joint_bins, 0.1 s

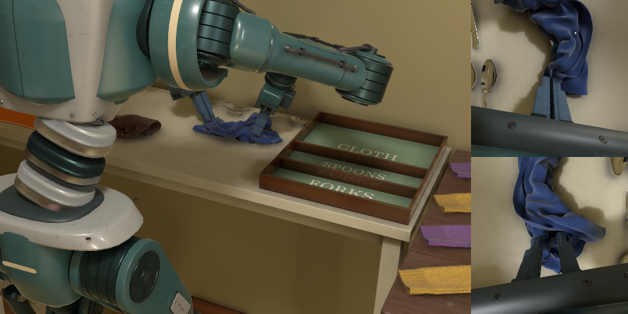R joints 60 43 -76 90 82 -68 -54, 485 -159 33, 2 34 -94, 100 9 5, 22. L joints 64 16 -82 67 89 -62 -70, 512 -22 18, -5 -47 -88, -92 37 -14, 2. Torso joints 377. Base. Camera -886 -650 719, 82 33 -46, 38 -93 1

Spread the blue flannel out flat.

129 127 127 127 126 127 129 52 128 128 128 128 128 128 128 7 128 128 128 128
